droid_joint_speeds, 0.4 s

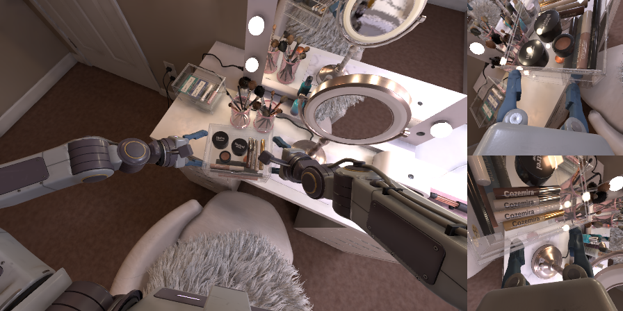R joints 155 -5 12 125 -15 8 94, 418 -71 933, 52 40 -76, 81 6 58, 72. L joints 127 63 47 128 20 0 53, 402 131 933, 47 -66 -59, -81 -5 -58, 72. Torso joints 475. Base. Camera 215 10 1412, 36 6 -93, 17 -98 0

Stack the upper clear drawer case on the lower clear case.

[0.00, 0.00, 0.00, 0.01, 0.00, 0.00, 0.00, 0.00, 0.00, 0.00, 0.00, 0.01, 0.00, 0.01, 0.00, 0.00, 0.000, 0.007, 0.044, -0.038]
